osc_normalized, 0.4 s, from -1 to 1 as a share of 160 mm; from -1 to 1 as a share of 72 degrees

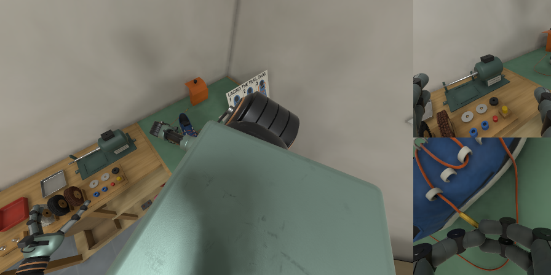R 506 -425 865, 2 -45 -89, -14 88 -45, 0, tips 0 -5 128, 12 5 130, -12 3 130. L 588 134 1075, 62 -76 -19, -78 -59 -20, 126, tips 0 75 145, 12 -74 147, -12 -74 147. Base. Head -62 57. Camera 86 -62 1649, 25 -48 -84, -89 -46 0

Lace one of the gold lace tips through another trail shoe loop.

[0.038, 0.408, -0.166, 0.195, 0.050, 0.076, 1.00, 0.000, 0.000, 0.000, 0.000, 0.000, 0.000, 0.000, 0.000, 0.000, 0.000, 0.000, 0.000, 0.000, 0.000, 0.000, -1.00, 0.000, 0.000, 0.000, 0.000, 0.000, 0.000, 0.000, 0.000, 0.000, 0.000, 0.000, 0.000, 0.000, 0.000]
